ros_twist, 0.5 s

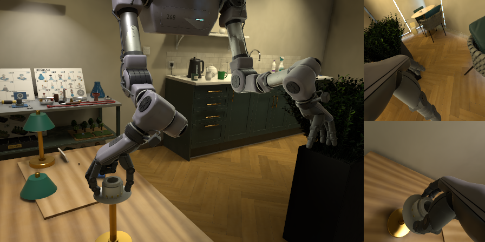R 462 -369 944, -1 0 -100, -22 -98 0, 58, tips 15 10 124, 24 83 125, 5 83 125, -11 40 65, -27 38 59. L 534 282 1017, 19 -4 -98, 8 -100 5, 96, tips 15 12 123, 26 -105 124, 5 -106 125, -16 -106 122, -40 -102 103. Base. Camera 1093 -501 1303, -86 43 -27, 43 90 5

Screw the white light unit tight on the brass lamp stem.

right_twist: {linear: {x: 0.000, y: 0.002, z: 0.001}, angular: {x: 0.01, y: 0.01, z: 1.91}}
right_gripper: {position: 0.058}
right_thumb: {thumb_x: 0.000, thumb_y: 0.000, thumb_z: 0.000}
right_index: {index_x: 0.000, index_y: 0.000, index_z: 0.000}
right_middle: {middle_x: 0.000, middle_y: 0.000, middle_z: 0.000}
right_ring: {ring_x: 0.000, ring_y: 0.000, ring_z: 0.000}
right_little: {little_x: 0.000, little_y: 0.000, little_z: 0.000}
left_twist: {linear: {x: 0.000, y: 0.000, z: 0.000}, angular: {x: 0.00, y: 0.00, z: 0.00}}
left_gripper: {position: 0.096}
left_thumb: {thumb_x: 0.000, thumb_y: 0.000, thumb_z: 0.000}
left_index: {index_x: 0.000, index_y: 0.000, index_z: 0.000}
left_middle: {middle_x: 0.000, middle_y: 0.000, middle_z: 0.000}
left_ring: {ring_x: 0.000, ring_y: 0.000, ring_z: 0.000}
left_little: {little_x: 0.000, little_y: 0.000, little_z: 0.000}
cmd_vel: {linear: {x: 0.000, y: 0.000}, angular: {z: 0.000}}
